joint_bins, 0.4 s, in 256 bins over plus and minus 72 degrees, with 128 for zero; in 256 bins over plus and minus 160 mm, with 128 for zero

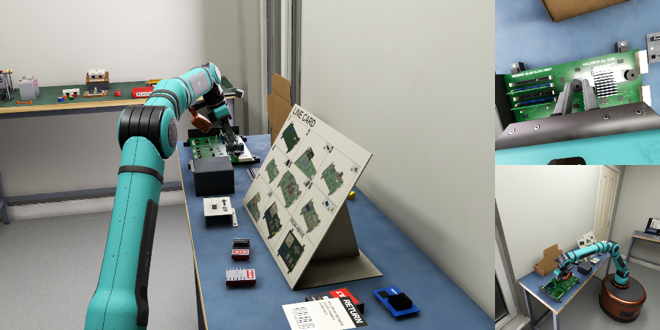R joints -84 33 59 -20 82 -110, 228 928 922, 34 6 -94, 28 -96 4, 19. Base. Camera 399 -696 1422, -7 94 -35, 100 6 -2

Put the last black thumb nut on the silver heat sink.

128 128 130 128 126 129 0 128 128 128
